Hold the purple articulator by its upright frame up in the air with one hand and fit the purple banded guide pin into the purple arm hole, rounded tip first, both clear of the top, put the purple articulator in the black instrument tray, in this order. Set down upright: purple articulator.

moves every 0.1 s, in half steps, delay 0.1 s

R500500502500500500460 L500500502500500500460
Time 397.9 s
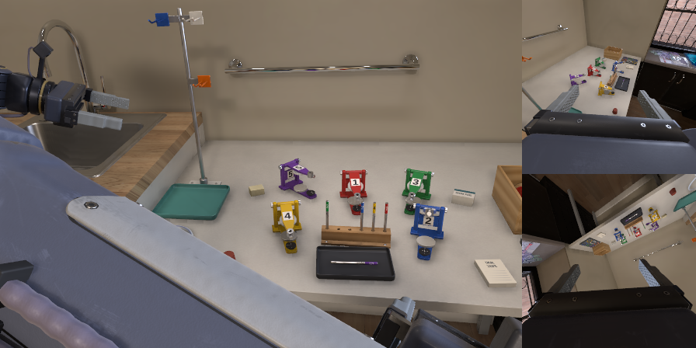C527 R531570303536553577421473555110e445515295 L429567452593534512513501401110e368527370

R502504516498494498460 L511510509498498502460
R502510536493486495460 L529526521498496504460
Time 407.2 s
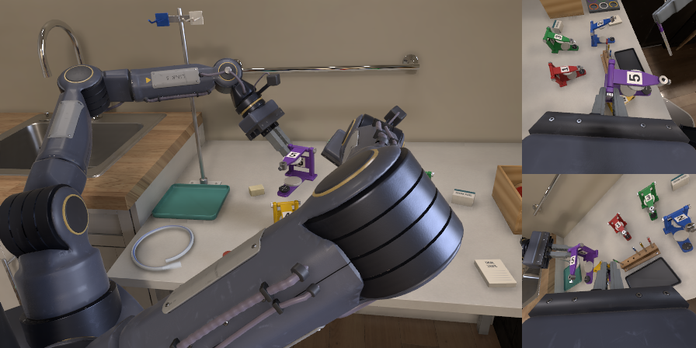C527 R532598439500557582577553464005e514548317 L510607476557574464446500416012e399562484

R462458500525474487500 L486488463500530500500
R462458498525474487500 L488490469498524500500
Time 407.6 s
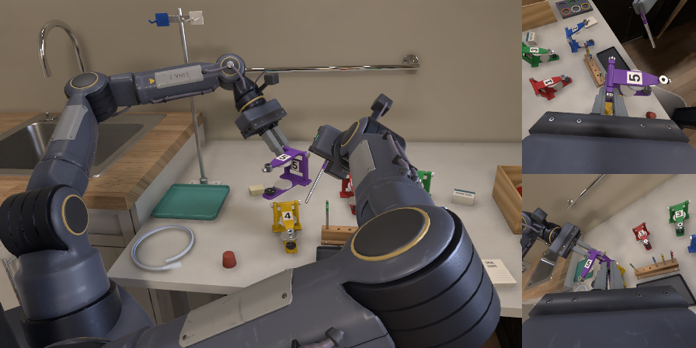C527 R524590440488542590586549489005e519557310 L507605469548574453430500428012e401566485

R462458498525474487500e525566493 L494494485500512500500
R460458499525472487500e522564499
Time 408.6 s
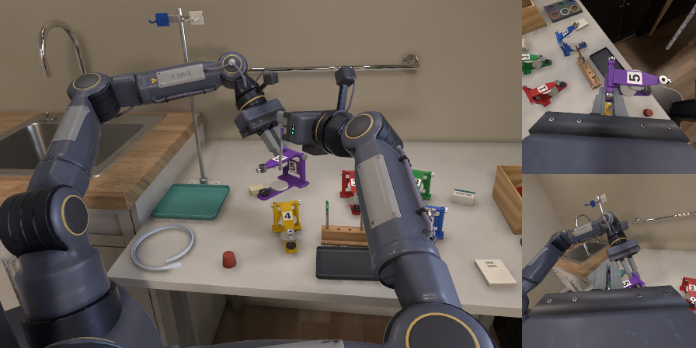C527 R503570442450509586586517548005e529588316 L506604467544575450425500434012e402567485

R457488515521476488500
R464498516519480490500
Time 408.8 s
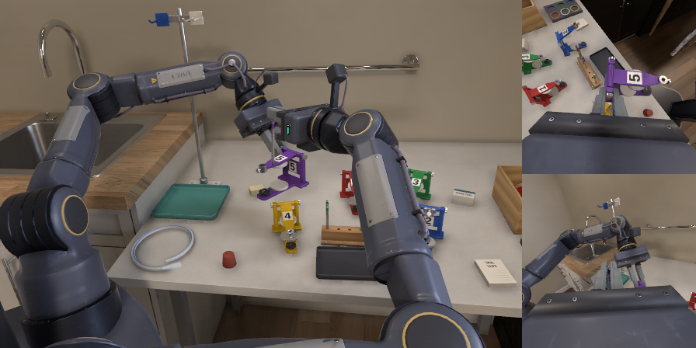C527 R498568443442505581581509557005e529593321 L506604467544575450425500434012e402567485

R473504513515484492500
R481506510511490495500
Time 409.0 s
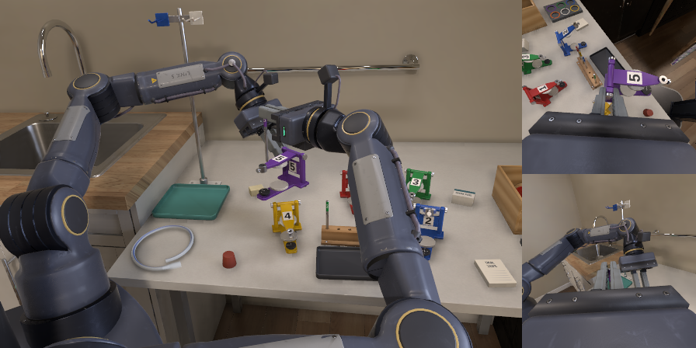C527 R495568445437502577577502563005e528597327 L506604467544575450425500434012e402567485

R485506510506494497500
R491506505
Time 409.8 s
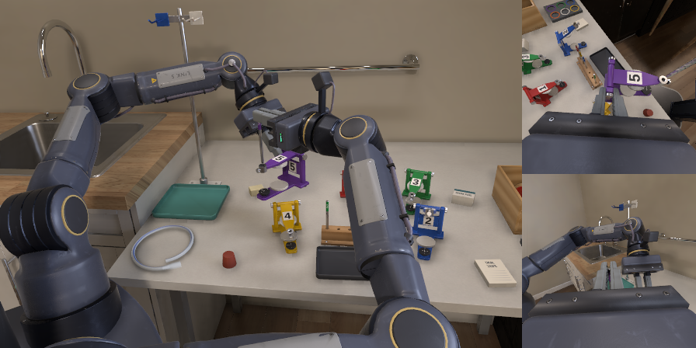C527 R492570447434500575575499566005e527601331 L506604467544575450425500434012e402567485

hold
R498498496500500500509
R498500496502500500500
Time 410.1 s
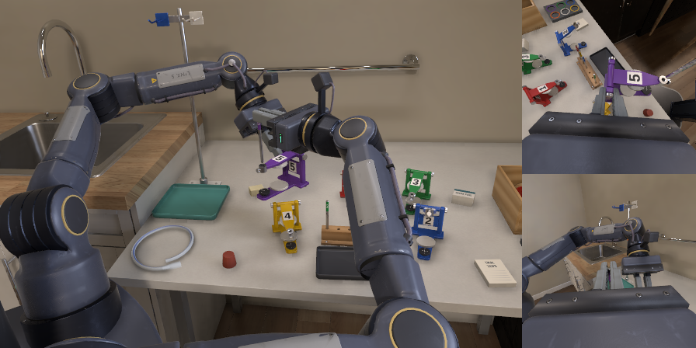C527 R492570448434500575575498566005e527601332 L506604467544575450425500434012e402567485

R498502498
R498504498
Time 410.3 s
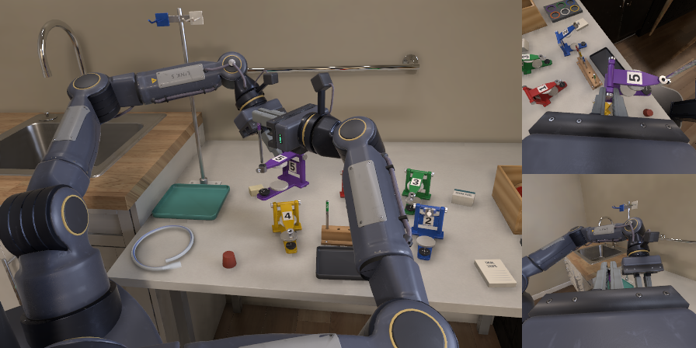C527 R492571448434499575575498566005e527601332 L506604467544575450425500434012e402567485

R498504496
R500504496
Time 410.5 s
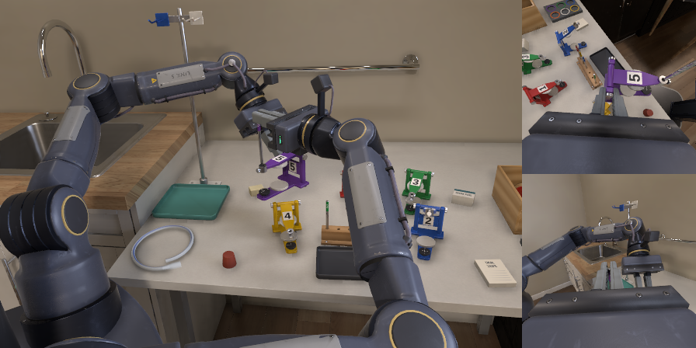C527 R492571448434499575575497566005e527602332 L506604467544575450425500434012e402567485

R500504496
R498504496500500498509
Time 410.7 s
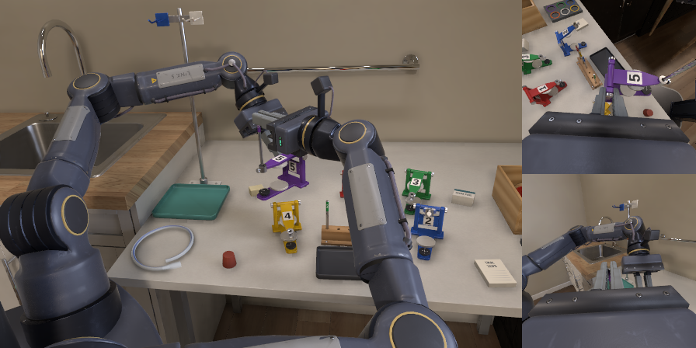C527 R492572448434499575575497566005e527602331 L506604467544575450425500434012e402567485

R498504496502500498509
R498506496502500498509
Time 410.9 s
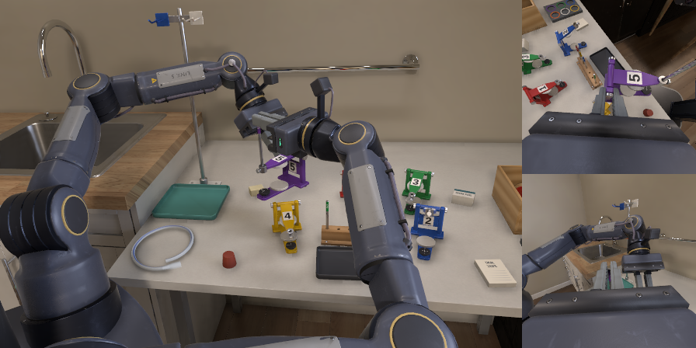C527 R492572448434500575575497566006e527603331 L506604467544575450425500434012e402567485

R497508494502500498509
R495508495504500496500
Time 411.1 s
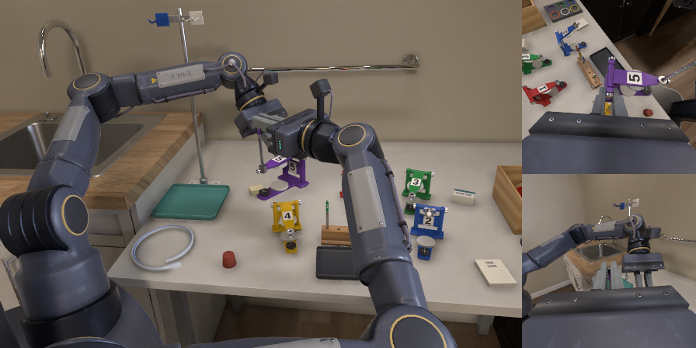C527 R492573447434500575575496566006e527603331 L506604467544575450425500434012e402567485

R497510494504500498509
R498512496502500498500
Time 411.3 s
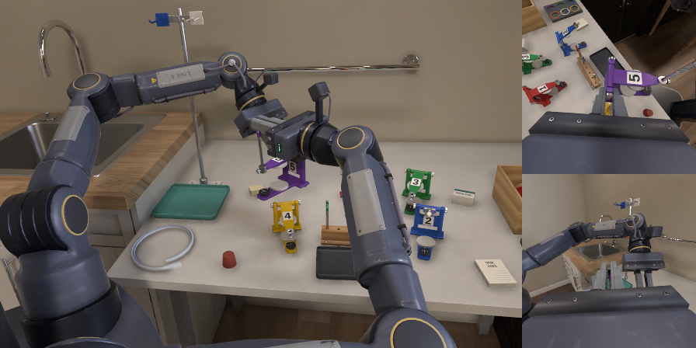C527 R491574447434500575575494566006e527604331 L506604467544575450425500434012e402567485

R498514496
R498512496502500498500
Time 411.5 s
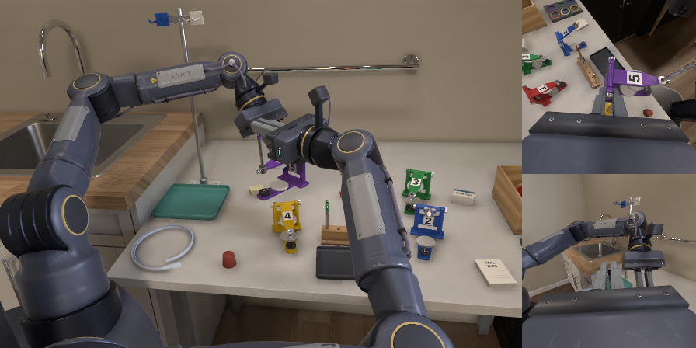C527 R492575447434499575575494566006e527605330 L506604467544575450425500434012e402567485

R500506496
hold
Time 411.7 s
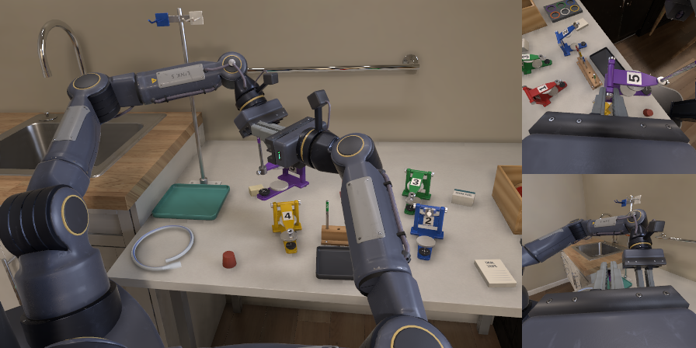C527 R491577447434500575575492566006e527606330 L506604467544575450425500434012e402567485

hold
R498504496504500498500
R495510495505500495500
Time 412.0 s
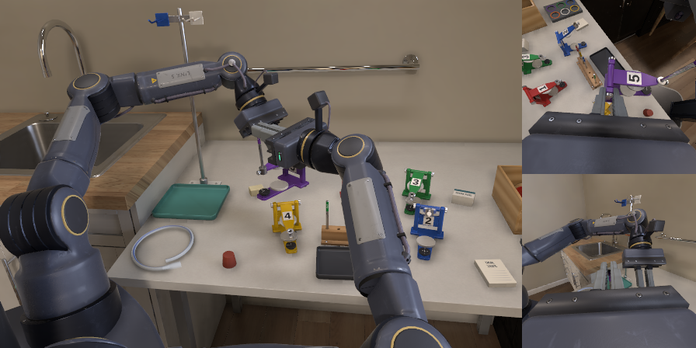C527 R491577447434500575575492566006e527606330 L506604467544575450425500434012e402567485

R497512494504500496500
R499512494502500496509e496518504
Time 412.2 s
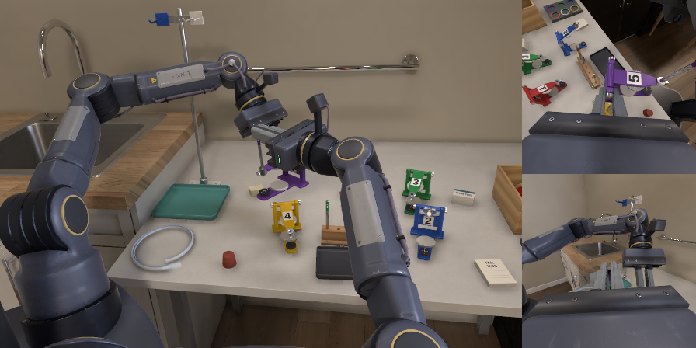C527 R491579447434499575575490566006e527608330 L506604467544575450425500434012e402567485

R500514496e496518504
R498514496502500498500e498514500
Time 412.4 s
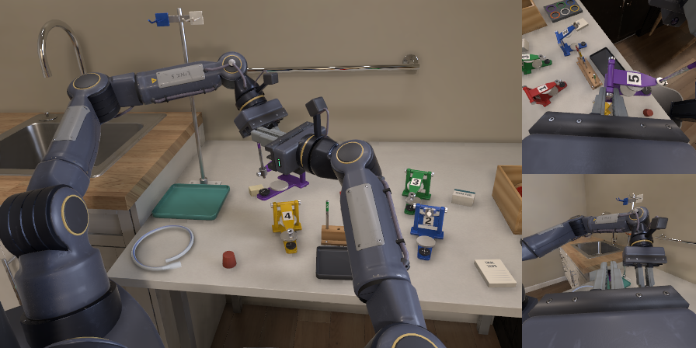C527 R491580446434500575574488566006e527609330 L506604467544575450425500434012e402567485

R498514496e498512500
R500514498502500498500e498510500
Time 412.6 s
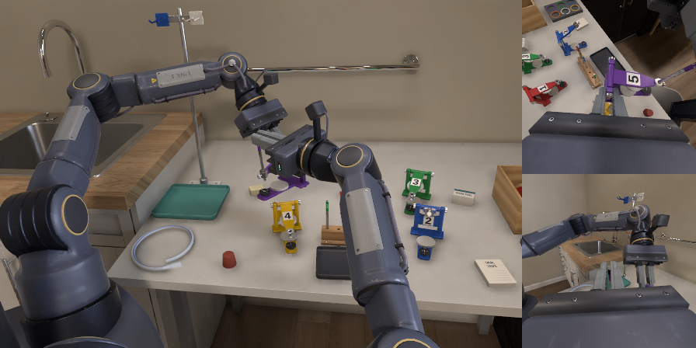C527 R491582446434500575574487566006e527611330 L506604467545575451426500433012e402567485

R502514498502500498509 L498496496498502498500
R502516500502500498509
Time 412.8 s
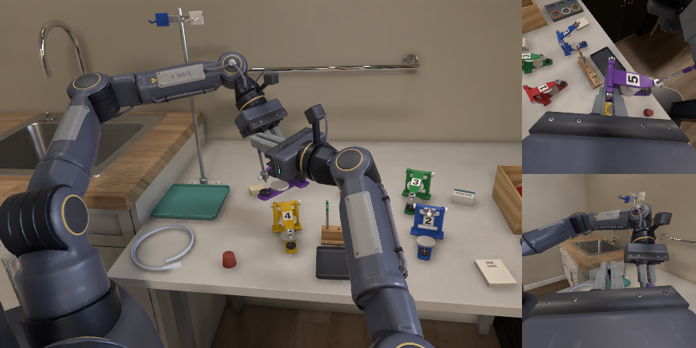C527 R491583446433500574574487566006e526612330 L506604467545575451426500433012e402567485

R502514500502502498509
R502514500502502498509
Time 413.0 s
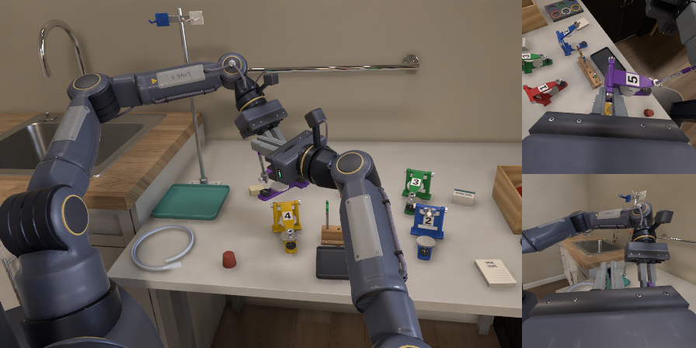C527 R491584446433499574573485566007e526613330 L506605467545574451426500433012e402567485

R504510500500502498509
R504504500500502500509
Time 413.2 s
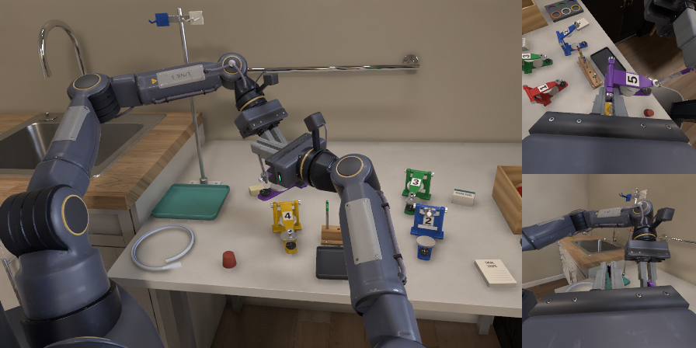C527 R491586446433499574573484566007e526614330 L506605467545574451426500433012e402567485

R502500500500502500509
hold
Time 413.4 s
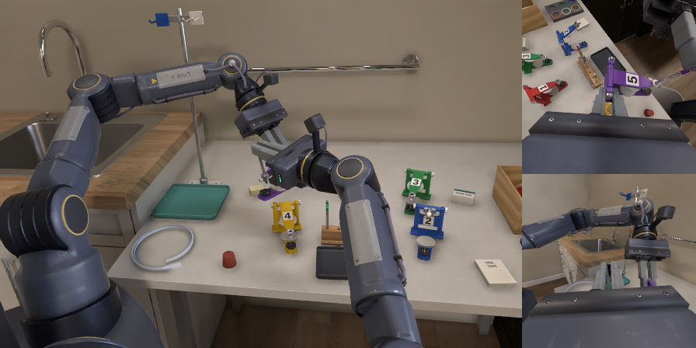C527 R491586446433499574573484566007e526615329 L506605467545574451426500433012e402567485

R502500498498500500515
hold
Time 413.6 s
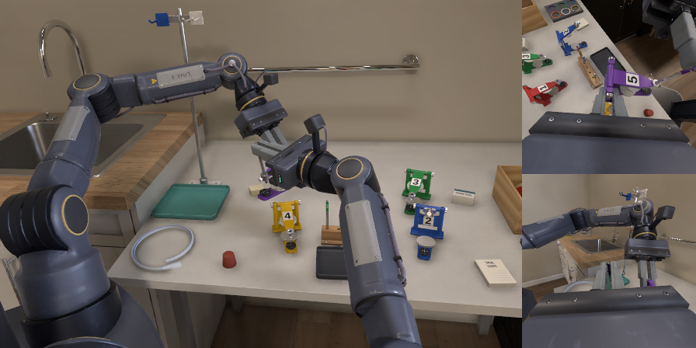C527 R491587446433499574573484566007e526615329 L506605467545574450426500433012e402567485

hold
R498496498
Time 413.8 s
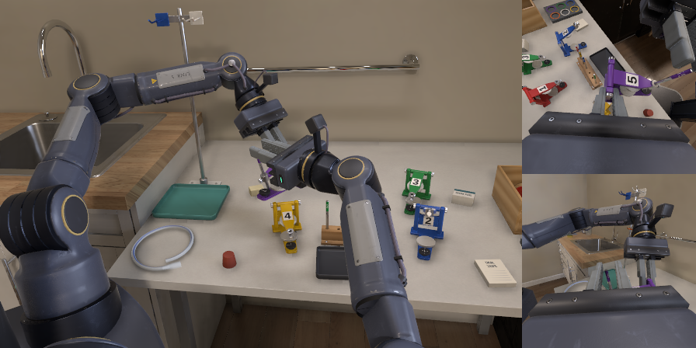C527 R491587446433500574573485566022e526615329 L506604467545574450425500434012e402567486

hold
hold
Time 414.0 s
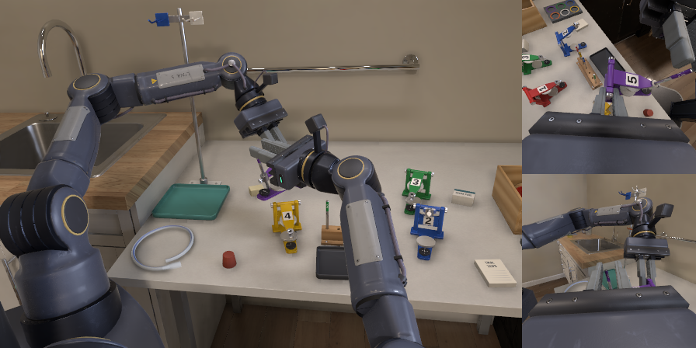C527 R491587446433500574573485566022e526614330 L506604467545574450425500434012e402568486

hold
hold
R494502497505500495500
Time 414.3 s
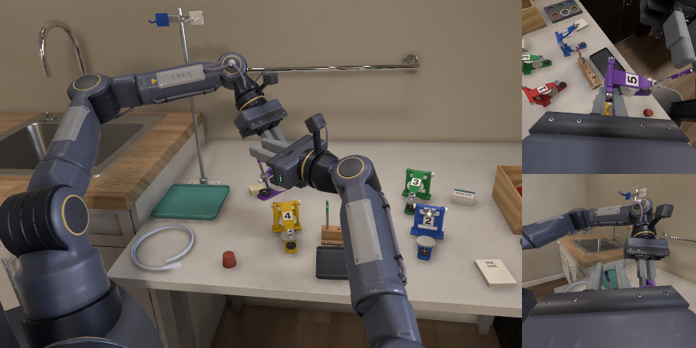C527 R491587447433500574574485566022e526614330 L506604467545574450425500434012e402568486

R490506497511500489500
R488506497511500487500
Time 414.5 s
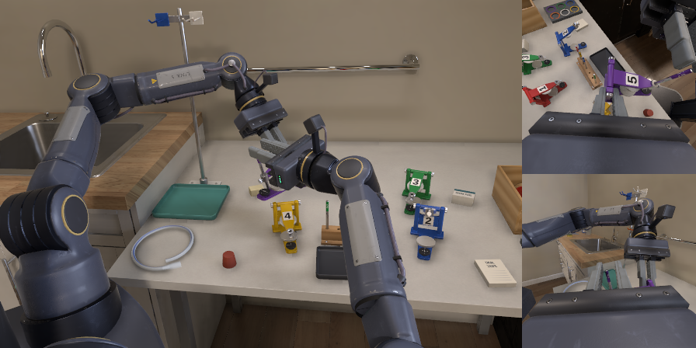C527 R490587447433500574573481566022e526615330 L506604467545574450425500434012e402568486

R490506497511500487500
hold
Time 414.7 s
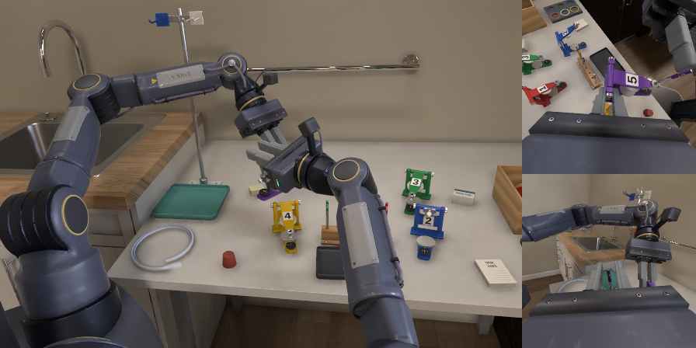C527 R489588447433500574572475565022e526616330 L506604467545574450425500434012e402568486

hold
hold
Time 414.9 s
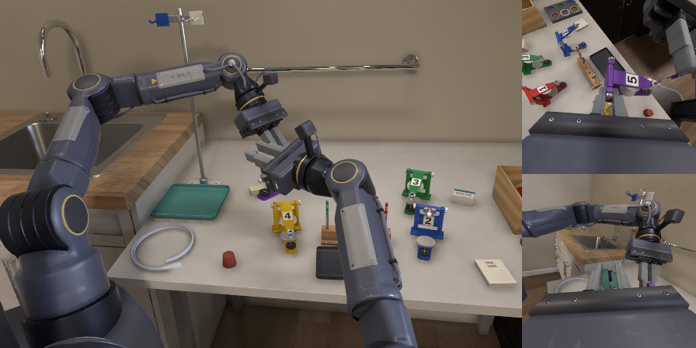C527 R489588447433500574571472564022e525617330 L506604467545574450425500434012e402568486

R498498496500500500497
hold
hold
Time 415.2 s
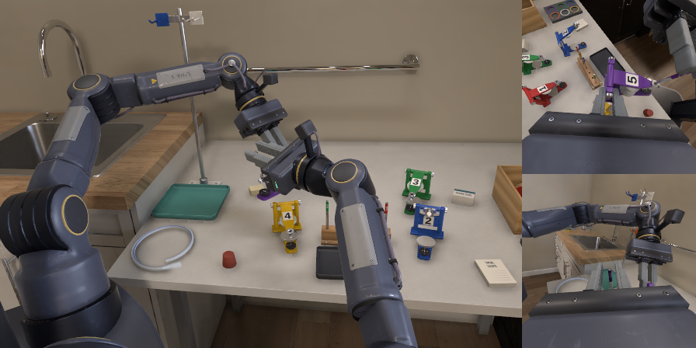C527 R489588446433500574571472564020e525616330 L506604467545574450425500434012e402568486

R500498498500500500497
hold
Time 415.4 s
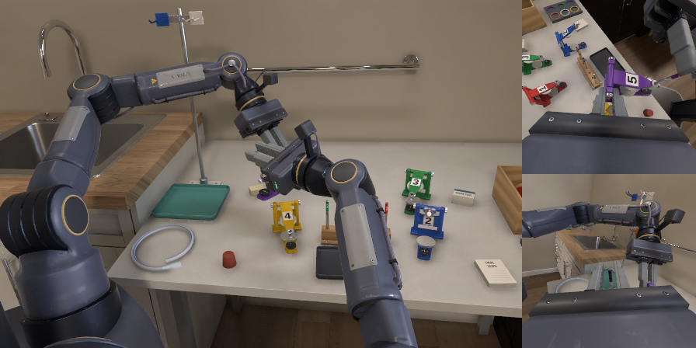C527 R489588446433500574571472564016e525616330 L506604467545574450425500434012e402568486

R500498498500500500497
hold
